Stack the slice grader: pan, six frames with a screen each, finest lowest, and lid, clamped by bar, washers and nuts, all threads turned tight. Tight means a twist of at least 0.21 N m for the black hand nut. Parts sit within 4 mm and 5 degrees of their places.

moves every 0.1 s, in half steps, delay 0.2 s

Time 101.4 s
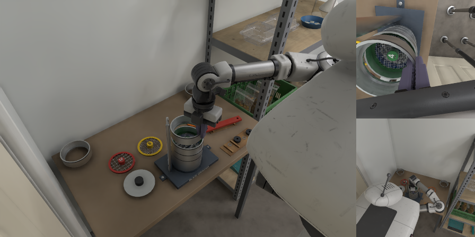C544 R518660394501600500584500445003e607605405

hold
R499506502498500504500
R499512502495500504500
R502516501
R502516501496502503500
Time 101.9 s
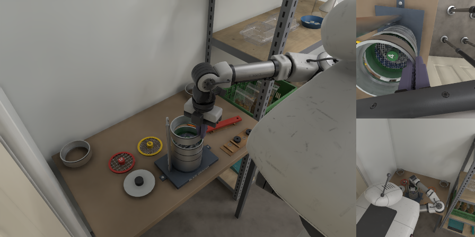C544 R518661394500600499584500445003e607606405

R500516500
R500514500
R498512499
R498508499
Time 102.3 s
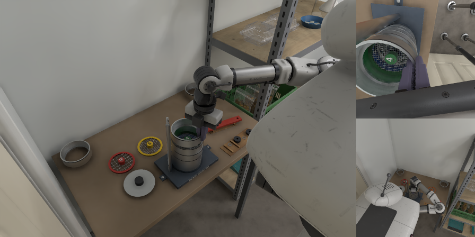C544 R518665394498600496583500444003e609610405

hold
hold
R500502500
hold
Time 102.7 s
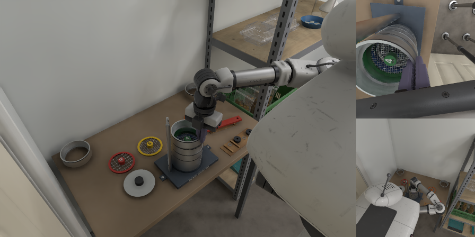C544 R518666394497600497583501444003e609610405

R500502500499498497514
hold
hold
hold
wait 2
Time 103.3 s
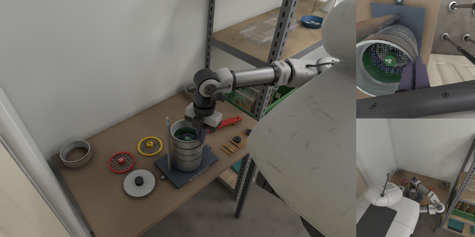C544 R518666394498600497583500445003e609610405

R500498500500500500500
R500488500
R500472500
R496448503500502500500
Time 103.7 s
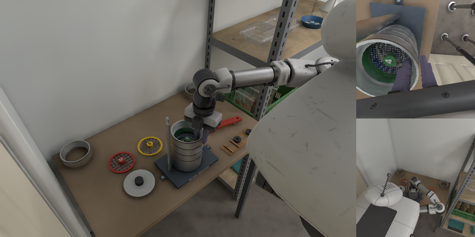C544 R518667394498600497583500445017e608610406

R489432508500504500500
R470440518500510500500
R451458528500518500529
R428478541501526498500
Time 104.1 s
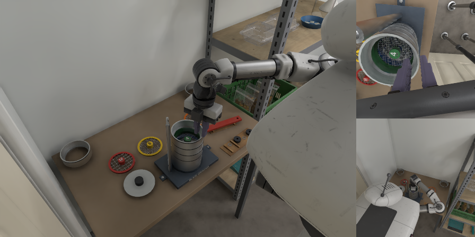C544 R517656395498600497583500444017e607606405

R412494550501530498500
R404504555501534498500
R403508557501536498500
R407520554503536499500
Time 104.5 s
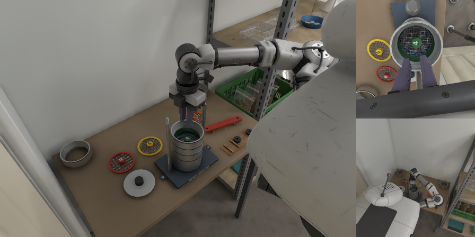C544 R503650403498600498572500430024e593599410

R414536549503538499500
R424556543503538499500
R434574537503538499500
R447590531503538499500
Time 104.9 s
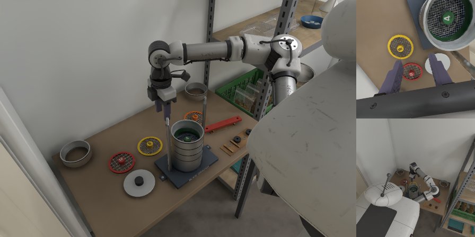C544 R483654414499600498550499413046e573597416

R460600524501536498500
R470606518500530500500
R477604513502526501500
R485588506502516501500
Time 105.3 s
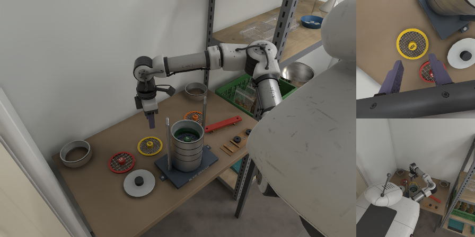C544 R471672421500600499525499403046e560604419

R494568503500508500500
R497544501
R500524500
R500510500502500501500
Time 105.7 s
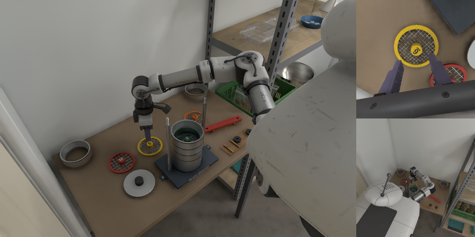C544 R467691423500600499512499401046e555613421

hold
hold
hold
R504512497
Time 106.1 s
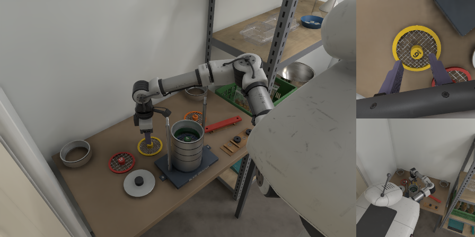C544 R467694423500600500511500401046e555615421

R505526496
R505536496
R502538496
R501532498
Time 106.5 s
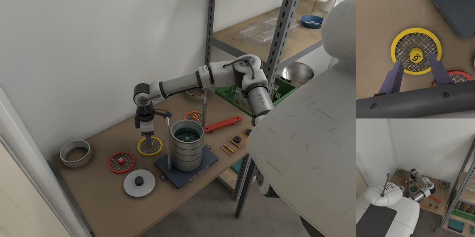C544 R468698423500600500511500401046e555616421

R499522502
hold
hold
R501500498500500500460
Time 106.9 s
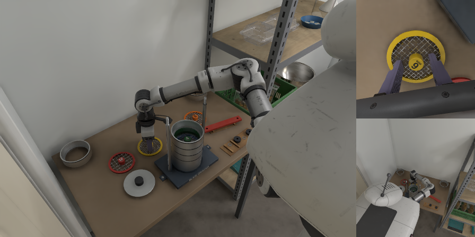C544 R468704423500600500511500401046e554619422

R501500498500500500460
R500500500500500500460
hold
R500500500500500500469
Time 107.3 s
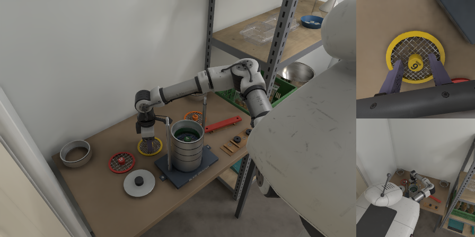C544 R468704423500600500511500401045e554619422

hold
hold
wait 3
R500488500
R500472500
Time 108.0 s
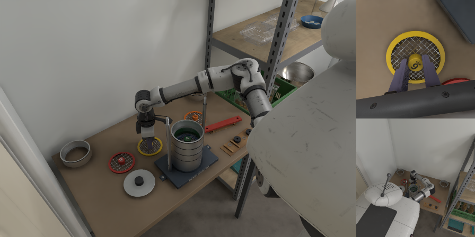C544 R468704423500600500511500401024e554619422

R500446500
R502424501
R502408501
R505398498
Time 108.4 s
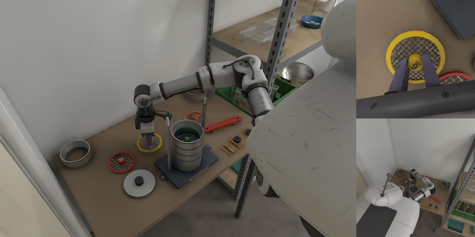C544 R468695423500600500511500401024e555616421

R509394496
R515396492
R525400488
R535406482e538468489
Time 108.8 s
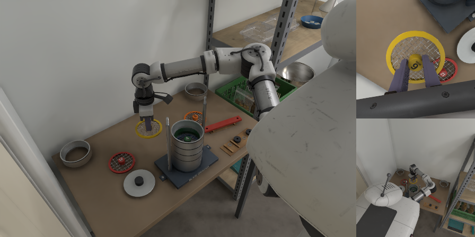C544 R470674422500600500511500401024e558605419

R552422471e554490493
R570440463e567488489
R583460456
R589478453
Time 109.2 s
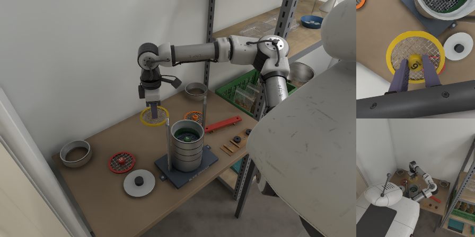C544 R479655417500600500511500401024e567598417

R590494451
R587504454
R568516462
R546524475
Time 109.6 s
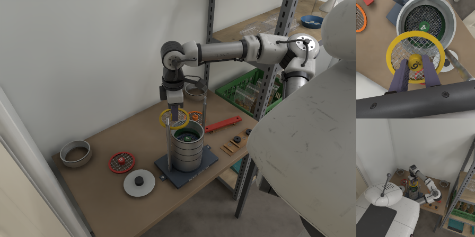C544 R498651407500600501511501401024e585595412

R523524487
R509518496
R503510499
hold
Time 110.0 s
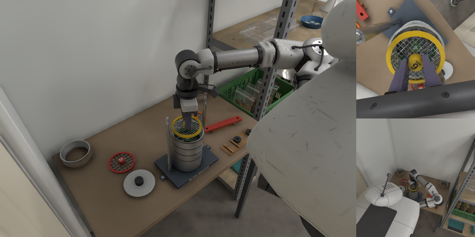C544 R506655402500600500511500401024e596597408

hold
hold
R501504498500500504500
R502508496500500509500
R501512498499500511500
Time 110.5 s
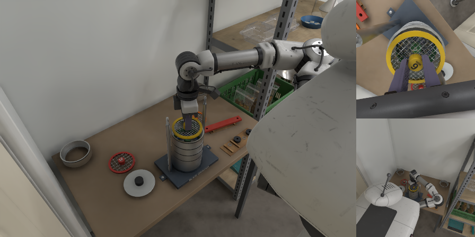C544 R506656402500600500511500401024e596597408

R501516498
R500518500
R500520500
R500526500
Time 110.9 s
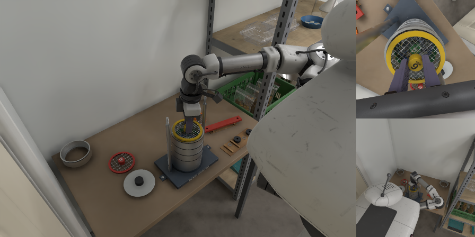C544 R507659401494600499511500401024e600600408

R501530498
R500526500
R500516500
R500508500
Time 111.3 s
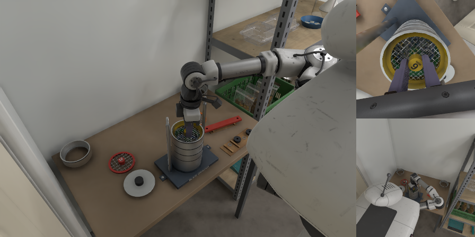C544 R507665401495600499511500401024e600603409

hold
hold
R500500500499500502516
hold
hold
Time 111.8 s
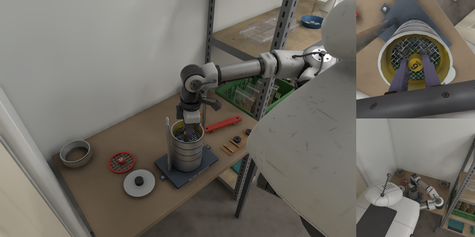C544 R507666401495600499511500401024e599604409

hold
hold
hold
R500498500
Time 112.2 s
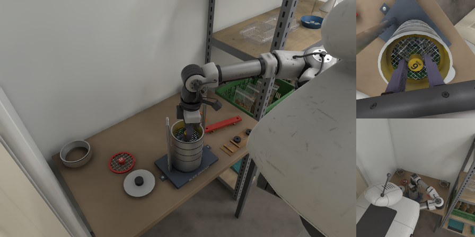C544 R507666401494600499511499401038e600604409

R500486500
R499472502
R498456504
R493448510501496498484
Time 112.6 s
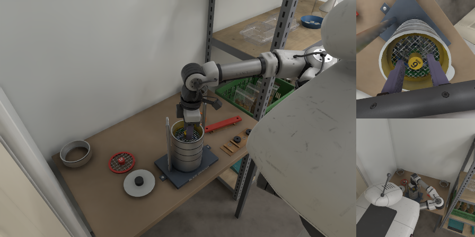C544 R507664401494600499511500401040e600604409

R479460523501488498500
R460480535500480500500
R440496540500472500500
R423502538501466498500
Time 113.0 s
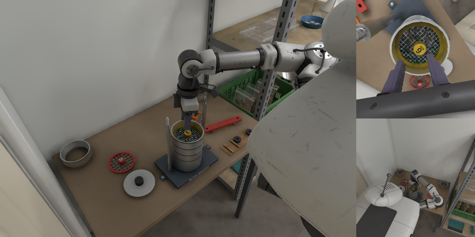C544 R505656404494600499515500401040e598600409

R409502517501464498500
R403504495501462498500
R398510483503462499500
R397516481503462499500
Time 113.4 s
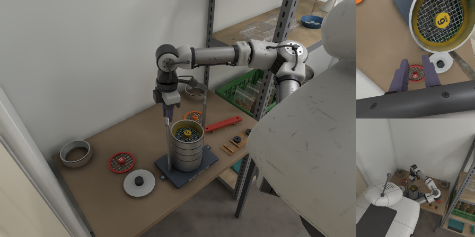C544 R486655410496600497541499409024e581602416

R398518479502462501500
R398522479502462501500
R398526479502462501500
R396528478503462499500
